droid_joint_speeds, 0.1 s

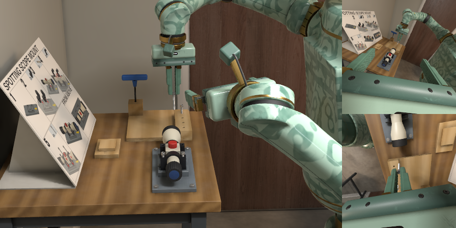R joints 118 44 -107 107 -108 101 -66, 469 -206 158, -1 -1 -100, 100 8 -1, 8. L joints 20 63 18 113 -68 90 -67, 396 285 327, 19 -96 -18, -97 -21 10, 110. Torso joints 319. Base. Camera 510 1241 666, -2 -93 -37, -100 3 -1

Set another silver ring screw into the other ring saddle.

[-0.22, -0.69, 0.14, -0.41, -0.02, -0.09, 0.46, 1.00, 0.00, 0.00, 0.00, 0.00, 0.00, 0.00, 0.00, 0.00, 0.000, 0.000, 0.000, 0.00]
